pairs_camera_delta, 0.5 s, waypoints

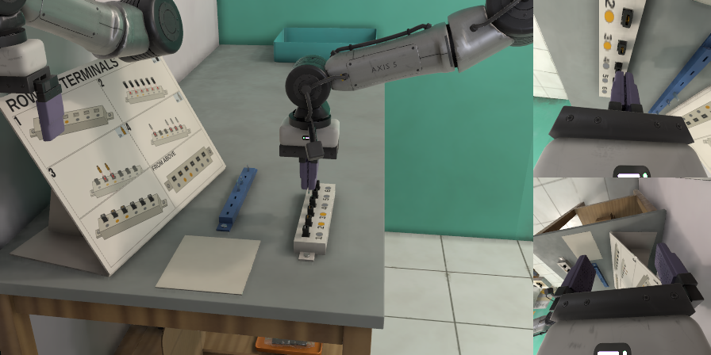R -315 -65 758, 2 91 42, -98 -5 17, 94. L 73 3 1048, 2 91 42, -98 -6 17, 1. Camera 519, -2 -91 -42

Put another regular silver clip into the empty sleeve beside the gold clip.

R: position x=+0 y=+0 z=+0 | L: position x=+6 y=+4 z=-1 grip=-1
